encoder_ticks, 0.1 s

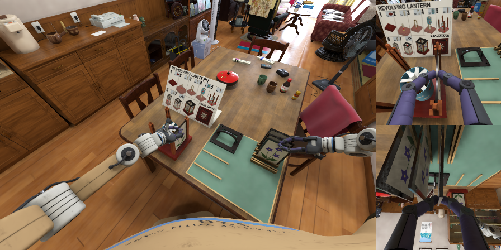R joints 25 67 -54 51 -35 47 -63, 378 -512 910, 52 57 -64, -74 68 0, 0, tips 0 -5 145, 0 8 146. L joints 33 6 -57 68 -8 -27 123, 527 -35 930, 64 -54 -55, -65 -76 -2, 0, tips 0 6 146, 0 -10 146. Torso joints 642. Base. Head -9 51. Camera 91 -16 1506, 62 -10 -78, -16 -99 0
2332,2812,1432,2626,1644,2579,1336,0,0,-5,145,0,8,146,2423,2112,1399,2820,1952,1742,3452,0,0,6,146,0,-10,146,642,0,0,2048,1945,2629

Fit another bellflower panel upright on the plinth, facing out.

2237,2870,1534,2757,1665,2527,1390,0,0,21,127,0,-31,117,2416,2134,1407,2870,1939,1721,3456,7,0,10,146,0,-14,146,642,0,0,2048,1944,2629
